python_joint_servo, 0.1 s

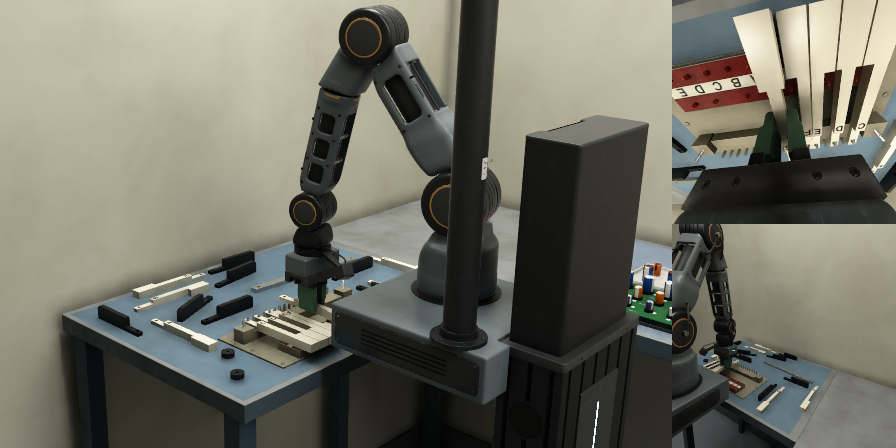R joints -17 26 141 0 13 17, 330 81 60, 0 0 -100, 0 100 0, 12. Torso joints 589. Base. Camera -786 1279 735, 63 -71 -30, -75 -67 2
arm.servo_j([-0.290, 0.459, 2.458, -0.002, 0.221, 0.290])
arm.gripper.move(0.012)
torso.move(0.589)
base.move(0.000, 0.000, 0.000)

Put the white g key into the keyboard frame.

arm.servo_j([-0.293, 0.465, 2.452, -0.018, 0.229, 0.309])
arm.gripper.move(0.000)
